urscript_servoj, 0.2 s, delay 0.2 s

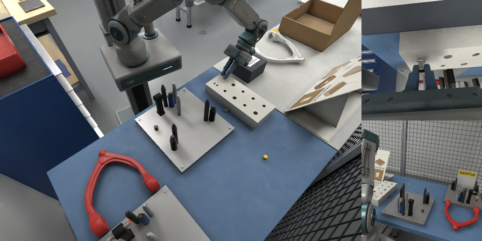R joints -35 51 32 92 -48 90 -15, 398 317 78, 14 -69 -71, 98 21 0, 11. Torso joints 507. Camera 934 -162 711, -53 24 -81, 47 88 -4
servoj([-0.6196, 0.8866, 0.5587, 1.6090, -0.8394, 1.5726, -0.2587])
rq_move(230)
set_torso([0.507])

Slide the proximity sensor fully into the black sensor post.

servoj([-0.5932, 0.7458, 0.5888, 1.6024, -0.7839, 1.6618, -0.3475])
rq_move(255)
